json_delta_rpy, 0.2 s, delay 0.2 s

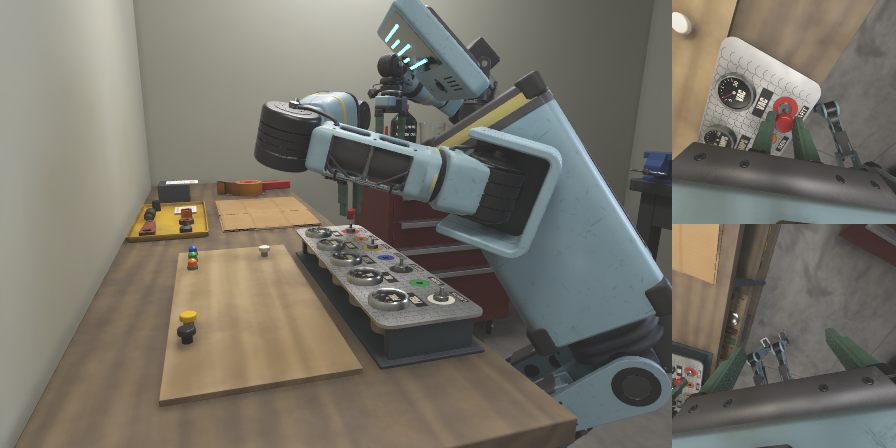R 447 -324 1077, 0 0 -100, -22 -98 0, 110. L 401 80 934, 0 0 -100, -54 -84 0, 24. Base. Camera -21 1031 1152, 42 -88 -24, -90 -43 0

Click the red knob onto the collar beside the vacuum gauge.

{"left": {"position": {"x": 0.2, "y": -0.2, "z": -0.7}, "grip": 0.01}}
